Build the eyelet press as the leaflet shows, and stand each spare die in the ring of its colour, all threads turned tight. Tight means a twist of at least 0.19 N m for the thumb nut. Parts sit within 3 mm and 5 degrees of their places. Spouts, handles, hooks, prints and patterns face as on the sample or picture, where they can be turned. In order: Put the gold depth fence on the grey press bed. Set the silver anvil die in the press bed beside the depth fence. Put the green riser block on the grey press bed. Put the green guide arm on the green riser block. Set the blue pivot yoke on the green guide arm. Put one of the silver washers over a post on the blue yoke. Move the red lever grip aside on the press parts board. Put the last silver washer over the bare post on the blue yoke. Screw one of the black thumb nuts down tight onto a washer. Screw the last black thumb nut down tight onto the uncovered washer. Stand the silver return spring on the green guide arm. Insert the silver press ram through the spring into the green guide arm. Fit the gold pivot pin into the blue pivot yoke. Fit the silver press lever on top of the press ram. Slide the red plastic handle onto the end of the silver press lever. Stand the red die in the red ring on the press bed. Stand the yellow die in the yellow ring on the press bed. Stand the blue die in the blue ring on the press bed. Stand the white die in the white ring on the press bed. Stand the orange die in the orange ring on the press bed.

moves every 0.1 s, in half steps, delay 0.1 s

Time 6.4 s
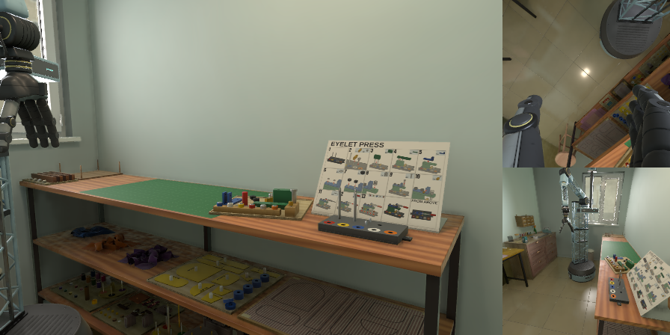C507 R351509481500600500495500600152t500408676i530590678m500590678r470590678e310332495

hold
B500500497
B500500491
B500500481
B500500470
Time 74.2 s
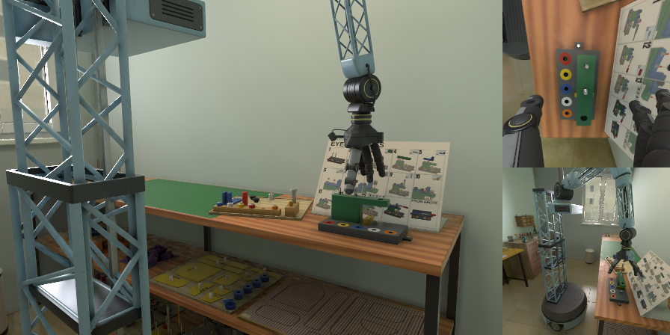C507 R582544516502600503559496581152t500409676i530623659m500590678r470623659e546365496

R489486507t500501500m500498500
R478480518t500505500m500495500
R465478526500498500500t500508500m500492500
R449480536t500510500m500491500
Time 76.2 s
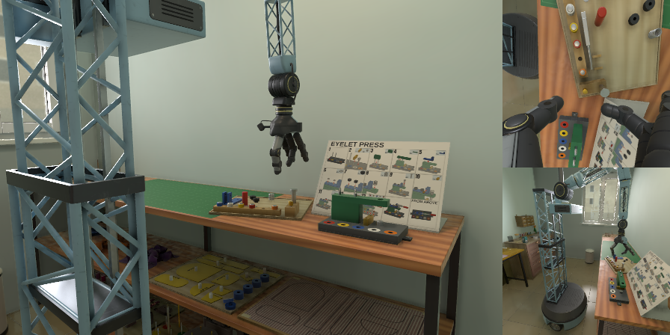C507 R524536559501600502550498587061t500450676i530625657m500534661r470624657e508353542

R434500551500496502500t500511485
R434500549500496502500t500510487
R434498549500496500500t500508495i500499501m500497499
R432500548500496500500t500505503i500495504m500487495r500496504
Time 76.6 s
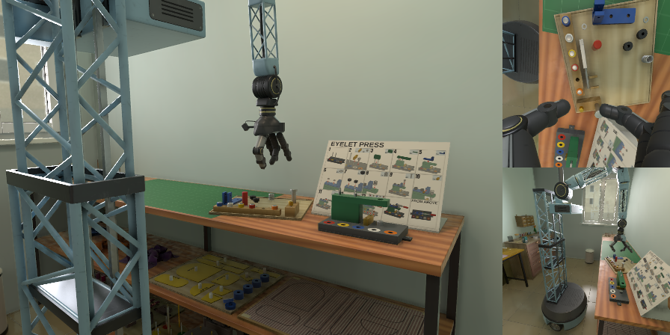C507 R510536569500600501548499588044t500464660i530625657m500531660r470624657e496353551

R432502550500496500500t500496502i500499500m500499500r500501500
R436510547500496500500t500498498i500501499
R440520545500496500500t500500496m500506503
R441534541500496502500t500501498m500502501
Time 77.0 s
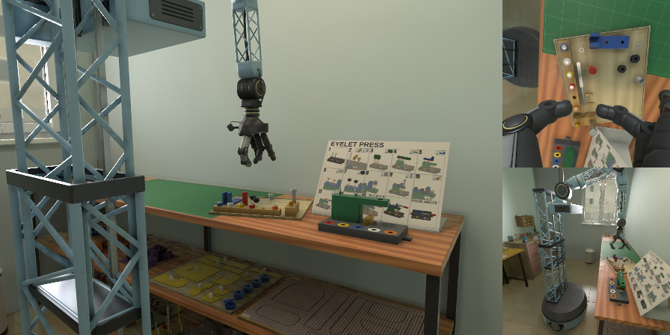C507 R498537578500600501546499589039t500464661i530623658m500527659r470623658e486354557

R445544540500496502500t500505498i500496504m500490496r500499501
R447548538500496500500t500499499i500500501m500501500r500502498
R449550538500496500500t500501500r500502498
R447552538
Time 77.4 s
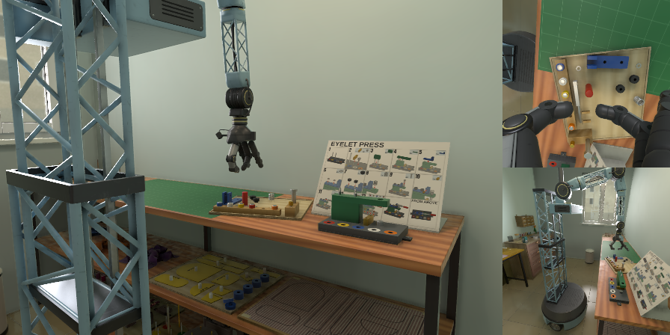C507 R485546588500600500543500590036t500467658i530624658m500526658r470623659e474365567

R451554537500496500500i500501499r500503497
R460552530
R469550521i500502498
R482540512
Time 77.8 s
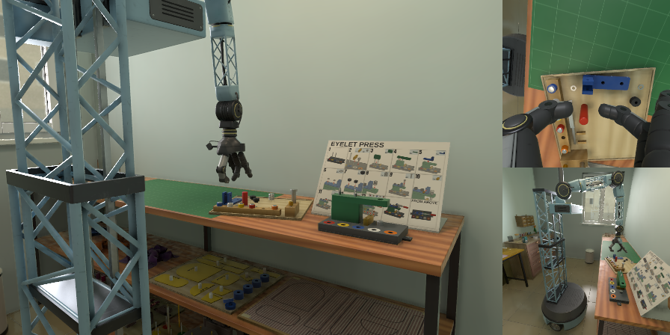C507 R475558595500600499541501591040t500467658i530623659m500530660r470622659e466376573

R491526505
R498512502
hold
hold
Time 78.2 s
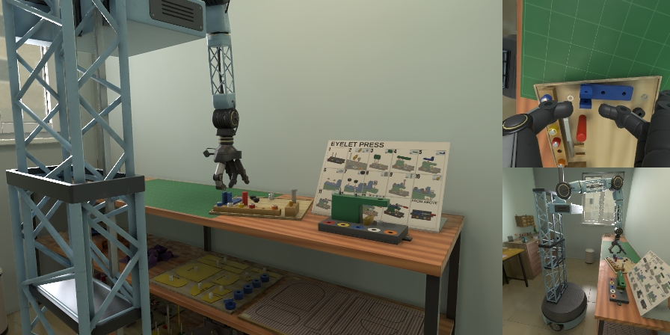C507 R473563596500600500541501591040t500467658i530623659m500530660r470622659e466380574

hold
R500504500
R500510500
R500522498
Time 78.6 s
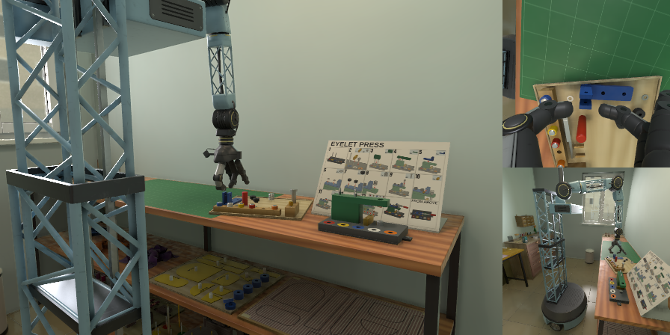C507 R473564596500600500541500591040t500467658i530623659m500530660r470622659e466381574

R500530498
R498532500
R498528500
R500520498
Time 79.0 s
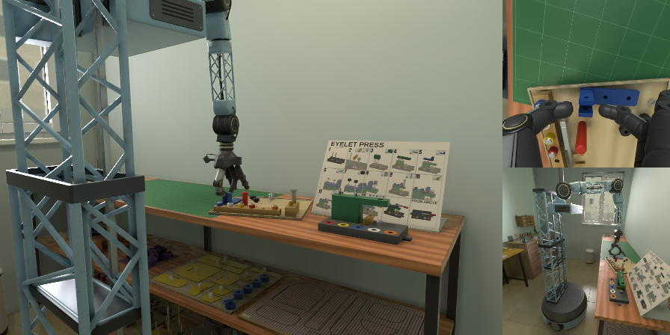C507 R473569596499600499541501591040t500467658i530623659m500530660r470622659e466385575

R502510500
R500504500
hold
R500500500t500503500i500502498m500499501r500502498
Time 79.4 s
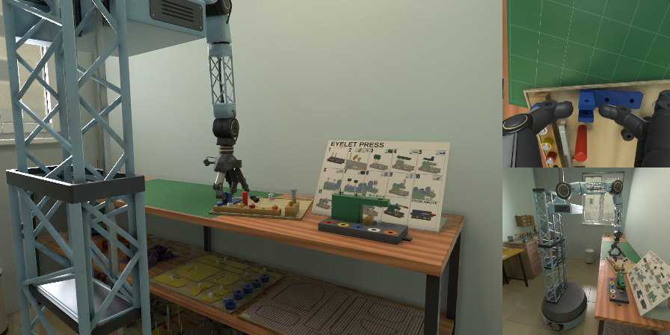C507 R473571596500600500541500591040t500467658i530623659m500530660r470622659e466388575

Rt500506500m500495501
Rm500495500
Rt500504500m500495500
Rt500503500m500494500
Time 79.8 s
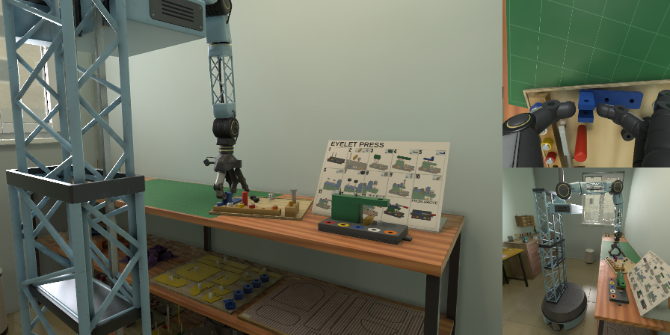C507 R473571596500600500541500591031t500472658i530622659m500526660r470621660e466388575

hold
Rt500503500m500495500
Rt500503500m500494500
Rt500504500m500495500
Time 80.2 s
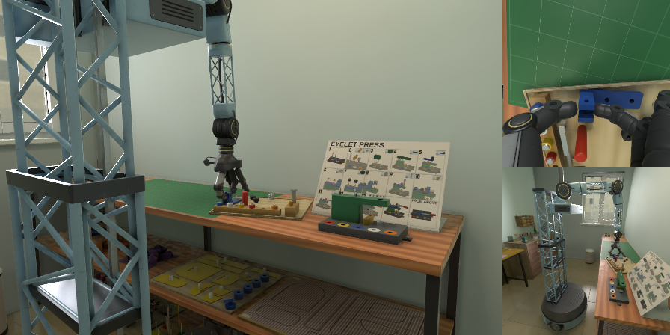C507 R473571596500600500541500591023t500474658i530622659m500520660r470621660e466388575

Rt500504500m500494500
Rt500504499m500500499
Rt500502498i500502498m500495497
Rt500508495i500499501m500485491r500499500
R500500500t500513492i500496504m500475485r500496503
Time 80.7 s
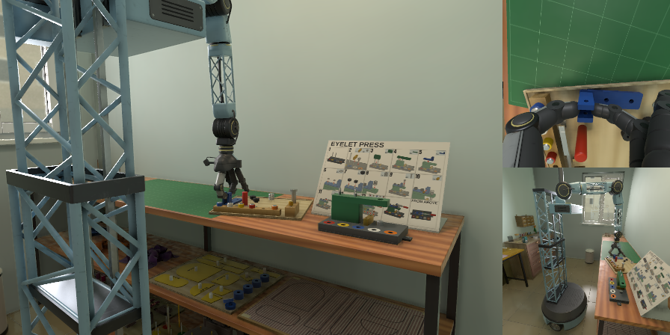C507 R473572596500600500541500591015t500478658i530621660m500516660r470620661e466388575

Rt500514492i500492506m500476485r500493506
Rt500513494i500491507m500480489r500492506
Rt500509495i500492506m500486493r500493505
Ri500492505r500495503
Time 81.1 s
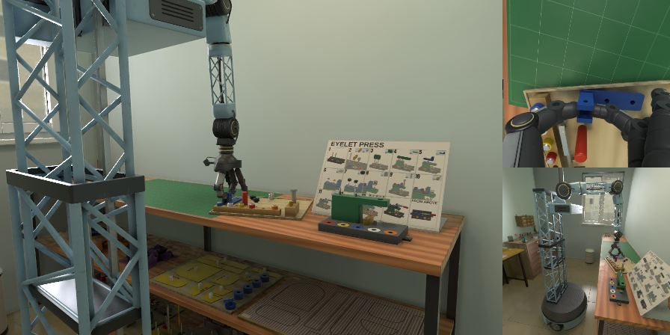C507 R473572596499600499541501591012t500478658i530612667m500514659r470610669e466388575

Rt500509495i500493504
Ri500495503
R500492500i500493504r500496502
R500480500i500493504r500495503
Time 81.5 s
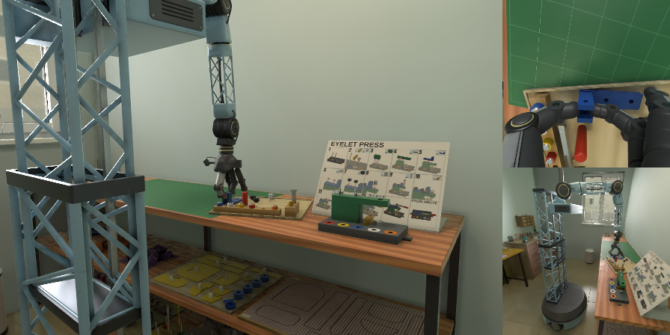C507 R473571596499600499541501591013t500478658i530606671m500514660r470607670e466388575

R500458500t500510495i500495502m500484491r500494503
R502440498500498500500t500512494i500497501m500481489r500495502
R513424493500494500500t500514492i500497501m500478486
R528422481500490500500t500516491i500496502m500476484r500496502
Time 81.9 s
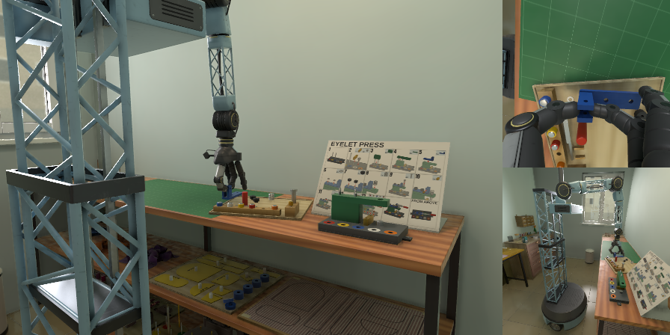C507 R474562595499600499540501592012t500478658i530599675m500514660r470600674e466381574

R553436464500484500500t500518489m500474482r500495502
R575454446500476500500t500519488m500472480
R593468432500470500500
R601476425500466500500i500499500
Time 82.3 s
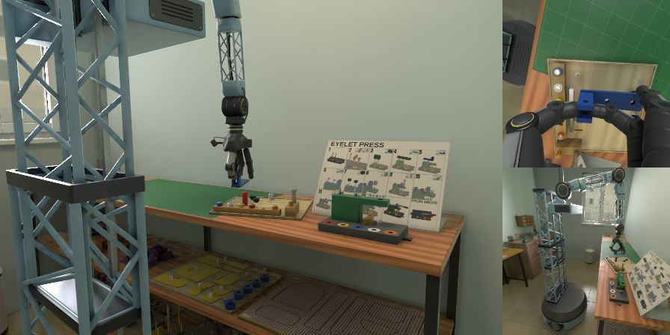C507 R488550585500600500523501597011t500478658i530595676m500513659r470595676e480366565

R606480424500464500500
R606482422500464500500
R606480422500466500500
R606480424500466500500
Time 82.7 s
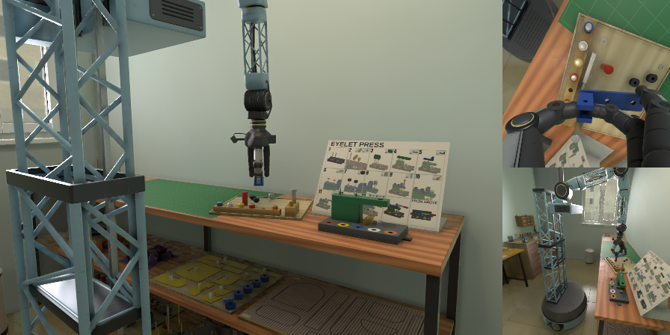C507 R510546569500600500497500600011t500478658i530594676m500512659r470594676e501362552

R606480424500464500500
R606480422500464500500
R606480422500466498500
R606480422500466498500
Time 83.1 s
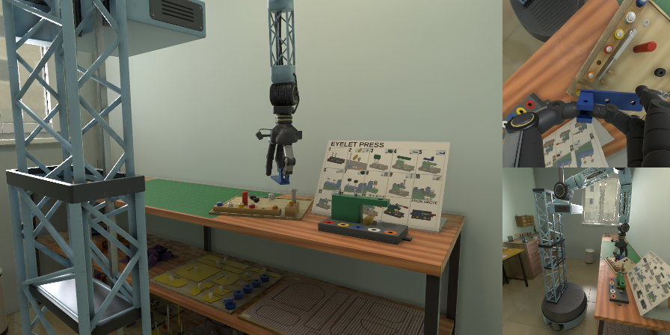C507 R530543555500600499474500597011t500478658i530594676m500512659r470594676e516360539

R604480424500466500500e574490404
R606480424500464500500
R606480424500464500500
R604480422500464500500
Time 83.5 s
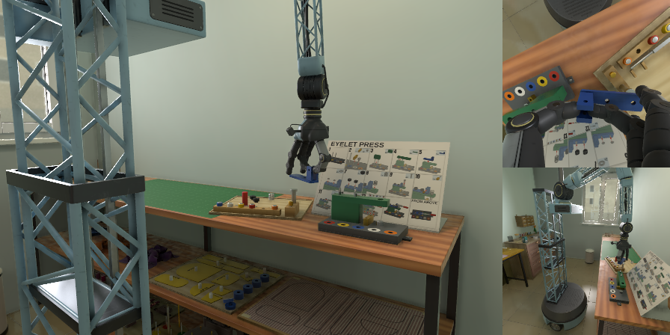C507 R555539537500600499447501585011t500478658i530594676m500512659r470594676e535357513

R604480422500466500500
R602482423502466500500
R597486427502468500500
R591492432500470500500
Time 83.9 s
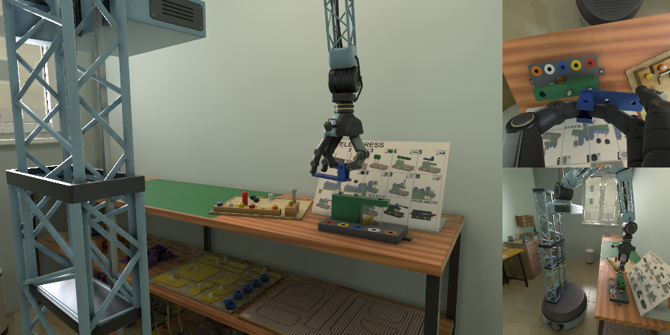C507 R574535523500600500429500571011t500478658i530594676m500512659r470594676e544358494

R571504448500476500500
R548516465502484500500
R522522482502492498500
R509518493500496498500
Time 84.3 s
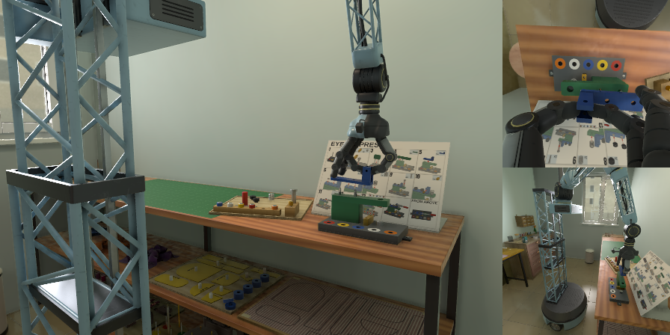C507 R588538512500600500419500558011t500478658i530594676m500512659r470594676e551365474

hold
R498502502
hold
hold
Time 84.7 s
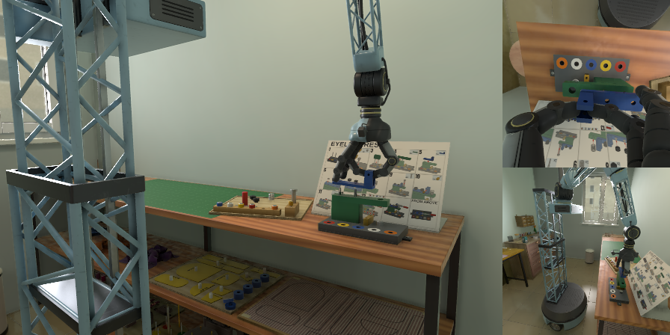C507 R588540512501600500418501558010t500478658i530594676m500512659r470594676e552366476

hold
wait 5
R498498500498500500500
R498500500498500498500
R498502502496500496500
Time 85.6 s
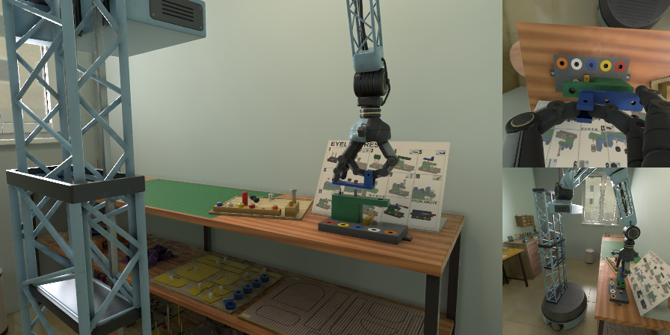C507 R588540512501600499418502558010t500478658i530594676m500512659r470594676e551366477

R498502500497500494500
R498504500
R498506500
R500510500
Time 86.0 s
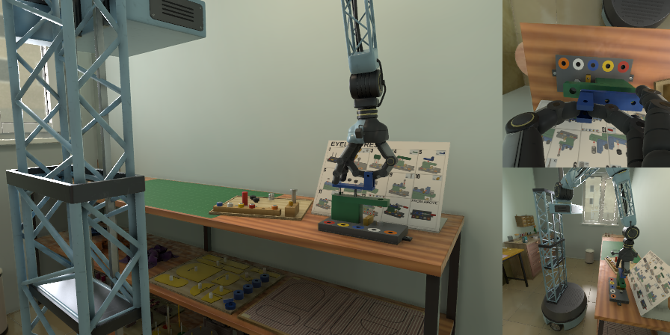C507 R587541512505600497418505558010t500478658i530594676m500512659r470594676e550366483

R500510500
R500510500
R500508500
R500508498
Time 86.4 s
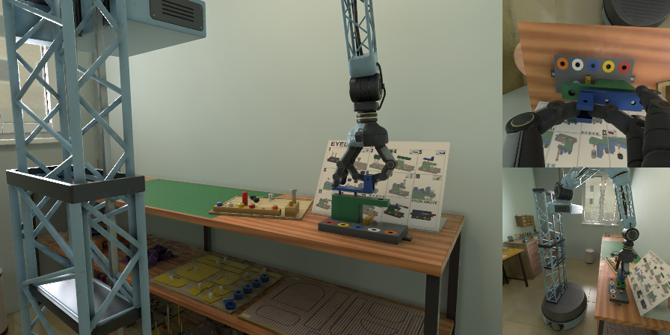C507 R587543513505600497418505558010t500478658i530594676m500512659r470594676e550367483

R498508500
R498510500
R498510500
R500508500
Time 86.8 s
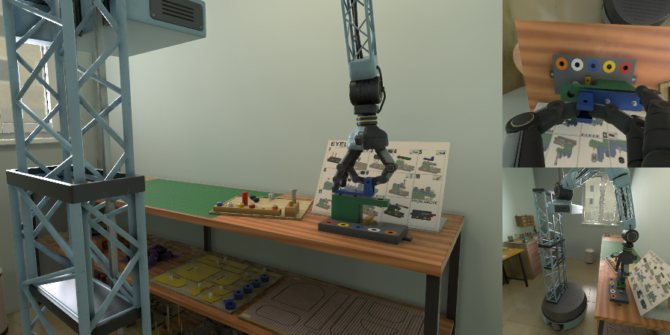C507 R587546512505600497418505558010t500478658i530594676m500512659r470594676e551370484

R500504500
hold
hold
R500496500t500519489
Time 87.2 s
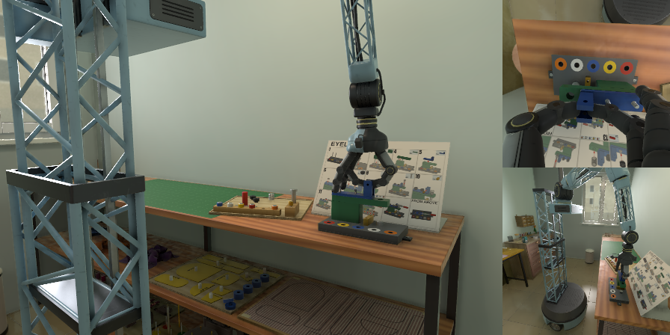C507 R587547512505600497418505558010t500478658i530594676m500512659r470594676e551371484

R500498500t500515491i500507497m500480486r500507497
R500498500t500507496i500520489m500494496r500520489
Rt500500499i500522487m500507500
Rt500498500i500520486m500508501r500519487
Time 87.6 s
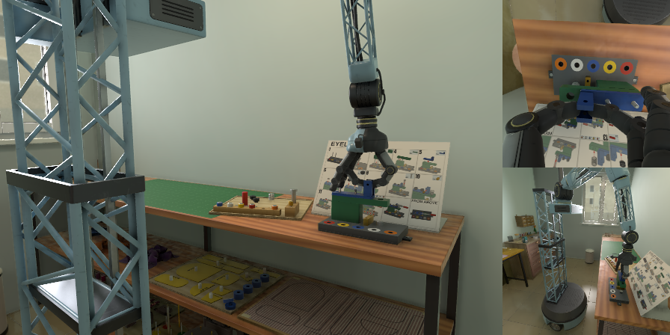C507 R587547512505600497418505558012t500478658i530606670m500514659r470607670e551371484

Ri500514489m500508501r500515489
Rm500506501
R500498500m500503501
R500492500t500500499m500499500
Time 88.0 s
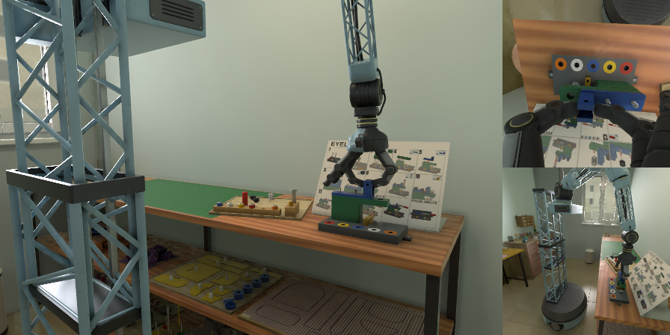C507 R587547512504600497418505558023t500476658i530624658m500523660r470624658e551371484

R500482500
R498466500498502500500
R493454505498506500500
R481448524500514500500
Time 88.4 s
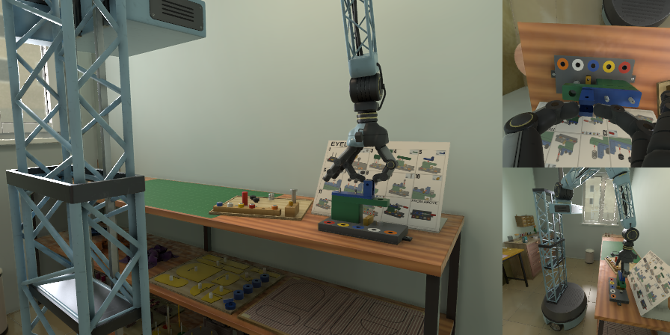C507 R587541513505600497420506559021t500476657i530624657m500521660r470624657e549365484

R465450544502522500500t500501500m500498500
R443460572500534502500m500498499
R427472590500542502500t500504499i500496504m500493497r500497503
R417482603500548502500t500500501i500501500m500499500r500500499
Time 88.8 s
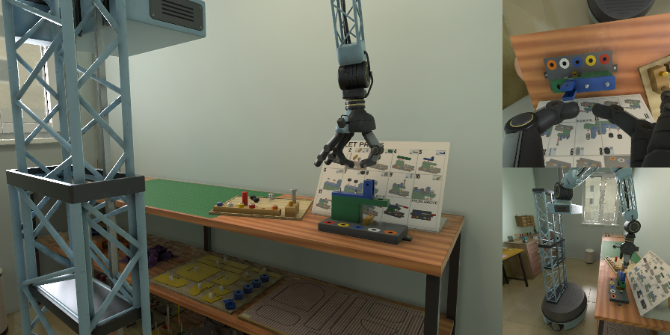C507 R578532523504600497432505573019t500477657i530624657m500519660r470624657e545357491

R415486605500548500500t500503499i500498502m500496499r500499501
R417490605502548500500t500500501i500502498m500503502r500502498
R415496603502548502500
R415498603502548502500
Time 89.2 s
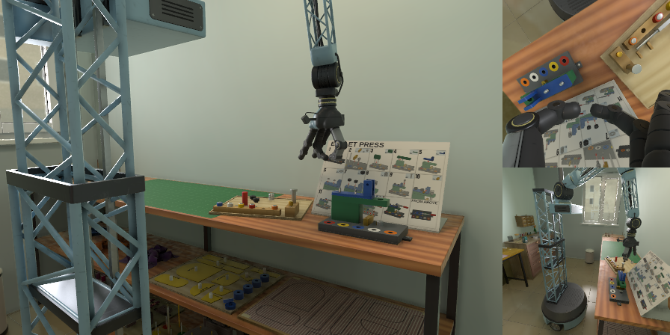C507 R559530548502600496466504594016t500479658i530622659m500518660r470623658e530353518

R417500603500548502500r500502498
R417500603500548500500i500503497r500504496
R415500603502548500500r500504496
R415498603502548500500
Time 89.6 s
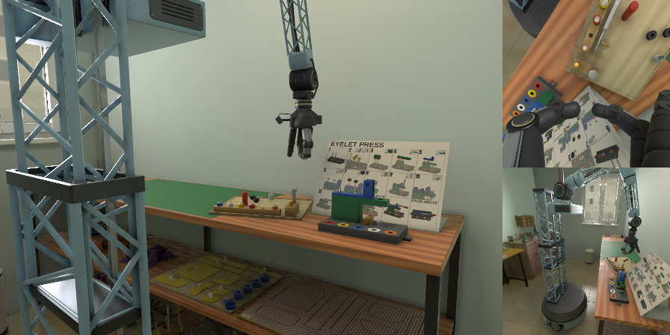C507 R543530567500600496497504600017t500478658i530622659m500519660r470622659e519353532

R416498601502548500500
R415500603502548500500r500503497
R415502603502548500500
R418508599502548500500r500503497
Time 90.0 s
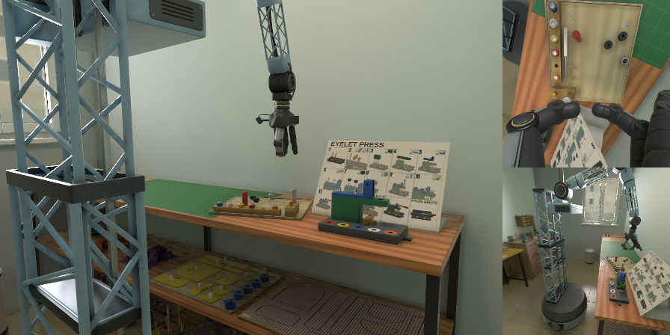C507 R526530588499600497533503594017t500478658i530622659m500519660r470622660e502355548

R420516595502548500500
R425536588502548498500
R430560580502548498500
R439582573502548498500r500503497
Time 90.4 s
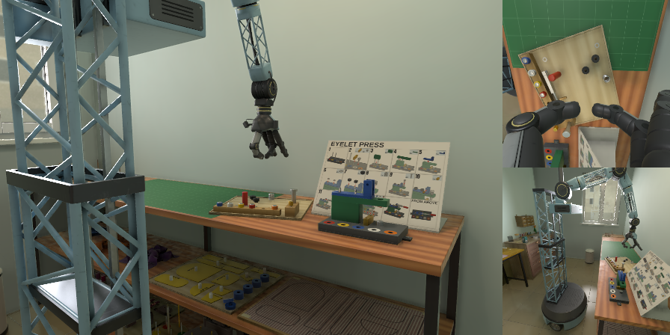C507 R509535608499600498564502577017t500478658i530622659m500519660r470621660e485361561

R444596568502548498500
R446604564502548498500
R449604560502546498500r500503497
R456596551502538498500
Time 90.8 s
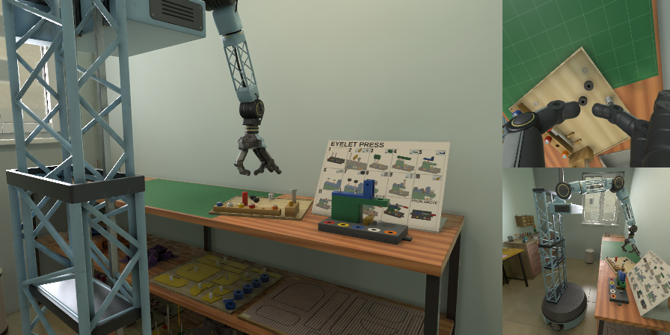C507 R497556622499600498587502550017t500478658i530622659m500519660r470620661e471382573

R467582536502528498500r500503497
R482558520504516498500r500503497
R493536509504508498500r500503497
R500516502r500507494
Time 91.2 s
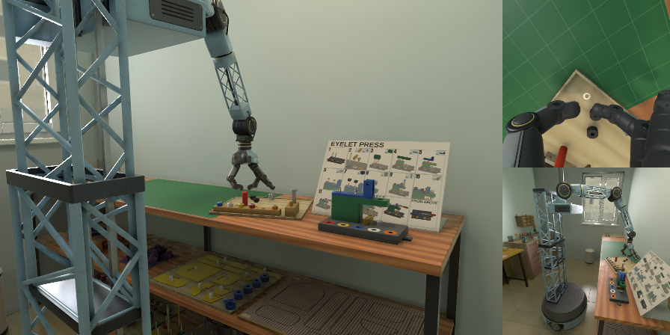C507 R491572629500600499595501532017t500478658i530622659m500519660r470617663e462403577

hold
Rr500508493
Rr500503497
hold
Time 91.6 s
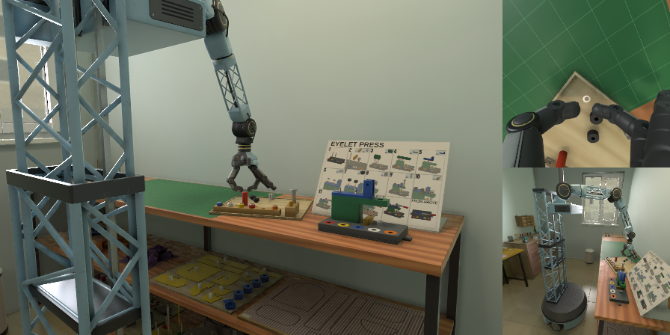C507 R491572629500600500595500532017t500478658i530622659m500519660r470625657e462404577

hold
R502504498
R502510498
R500518498
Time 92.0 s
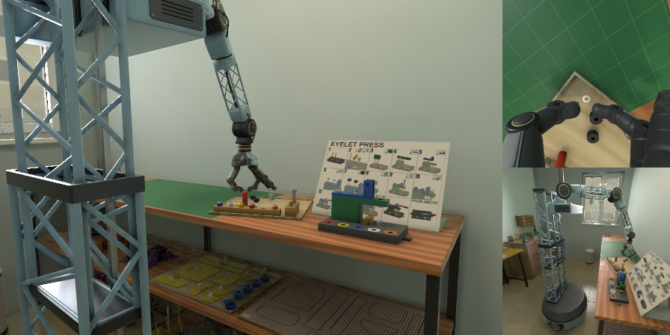C507 R491573629500600500595500533017t500478658i530622659m500519660r470625657e462405577

R500524500
R500526500
R502524498
R502518498
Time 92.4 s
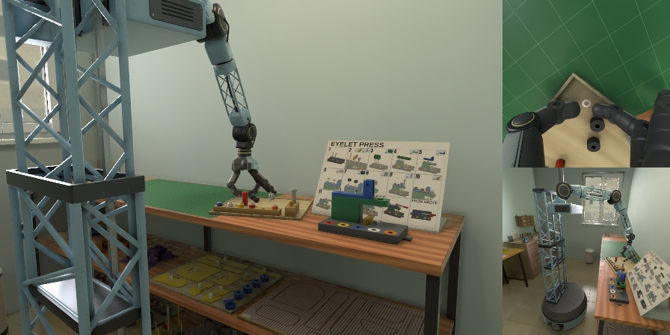C507 R491578629500600500595500533017t500478658i530622659m500519660r470625657e462409577

R500510500
hold
hold
Rt500502500i500503498m500498500
Rt500505500m500495500
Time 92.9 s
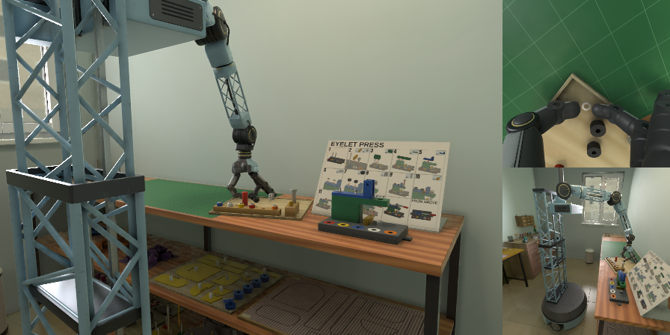C507 R491580629500600500595500533017t500478658i530622659m500519660r470625657e463411576

Rm500495500
Rt500504500m500495500
Rt500504500m500495500
Rt500504500m500495500
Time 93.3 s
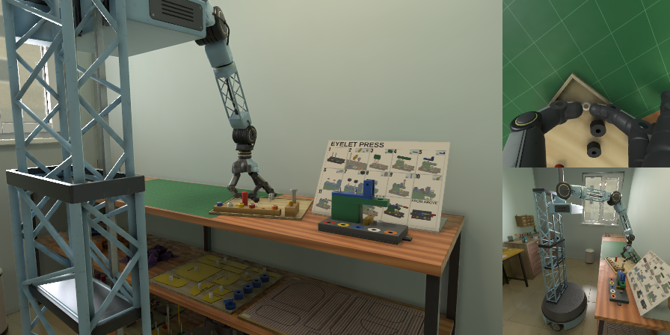C507 R491580629500600500595500533008t500483658i530624657m500515660r470625657e463411576

Rt500500499m500498499
Rt500501497i500495504m500495496r500495504
Rt500502497i500493506r500493506
Rt500504498i500492506m500494497r500493506
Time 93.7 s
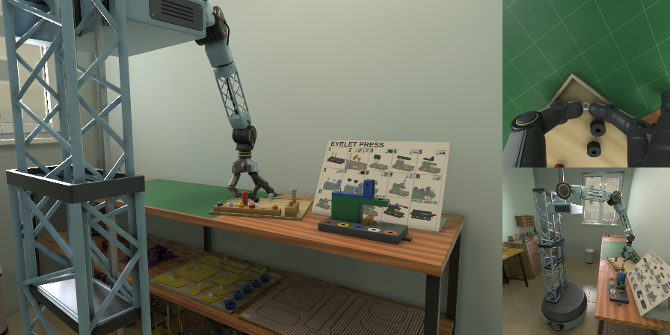C507 R491580629500600500595500533007t500483658i530624658m500514661r470624658e463411576

Ri500492506r500492506
Ri500492506r500492506
Ri500492505r500492506
Ri500492505r500492505
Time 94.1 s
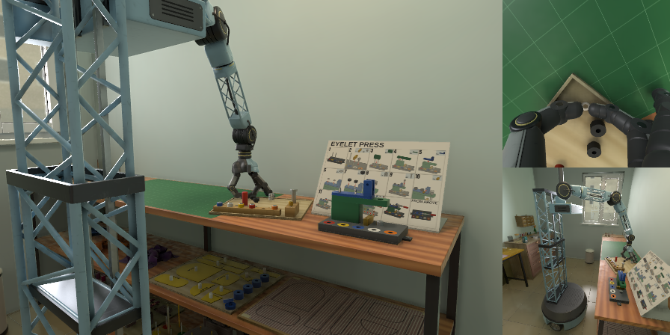C507 R491580629500600500595500533007t500483658i530614665m500513660r470614665e463411576

R500494500i500492505r500492505
R500482498
R503460492i500494504r500493504
R510436487i500495503r500494504
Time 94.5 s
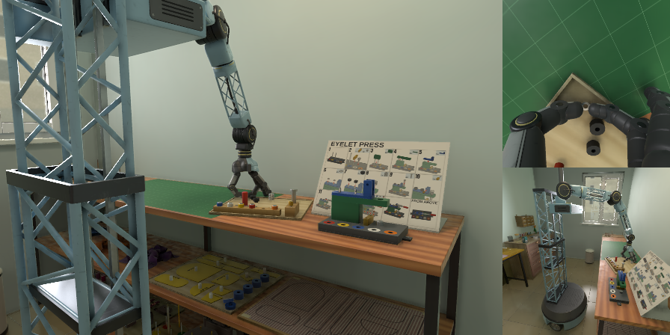C507 R491578629500600500594500533007t500483658i530605671m500514660r470608669e463410577

R521412478r500495503
R528394467
R533384460
R535380456
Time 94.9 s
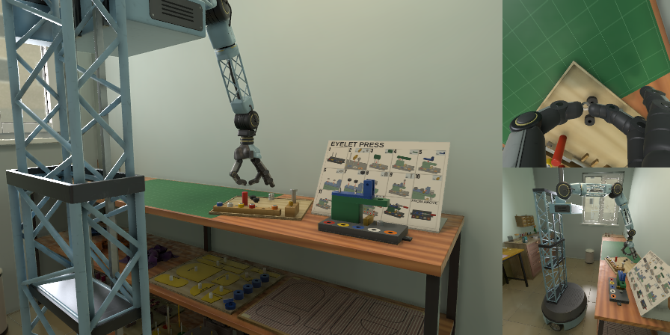C507 R495561625500600501595500533007t500483658i530601674m500514660r470602673e466391575

R538378454
R538378454
R540382450
R540388448
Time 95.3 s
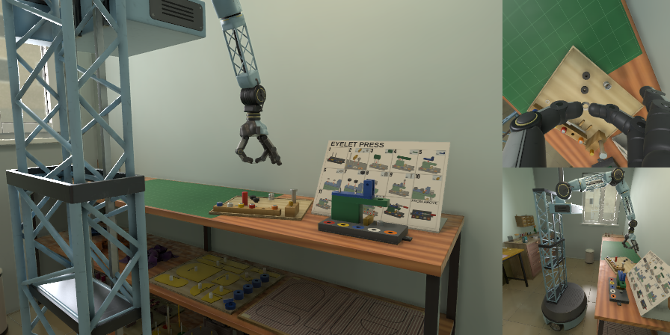C507 R502536615500600501595500533007t500483658i530600674m500514660r470601674e470365568

R549408439
R559430428498502502500e529434455
R570460416e545456457
R576482406e564470453
